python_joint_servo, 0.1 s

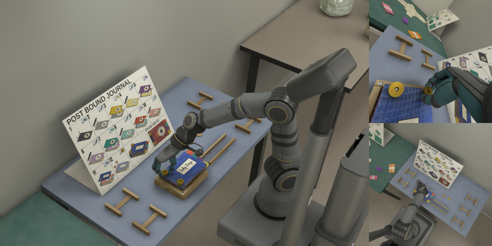R joints -52 4 -39 126 51 33 -80, 410 166 61, -1 -1 -100, 58 81 -1, 16, tips 13 26 104, 18 54 105, 3 55 105. Torso joints 458. Base. Camera -305 1083 1264, 44 -63 -64, -80 -60 4
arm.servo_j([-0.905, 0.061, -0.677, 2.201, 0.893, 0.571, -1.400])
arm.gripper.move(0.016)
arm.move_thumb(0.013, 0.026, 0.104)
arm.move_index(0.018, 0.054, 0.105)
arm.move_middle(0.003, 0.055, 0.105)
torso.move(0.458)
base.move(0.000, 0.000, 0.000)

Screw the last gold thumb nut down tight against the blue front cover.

arm.servo_j([-0.959, -0.021, -0.636, 2.280, 0.614, 0.322, -0.861])
arm.gripper.move(0.001)
arm.move_thumb(0.014, 0.037, 0.101)
arm.move_index(0.018, 0.047, 0.103)
arm.move_middle(0.003, 0.051, 0.104)
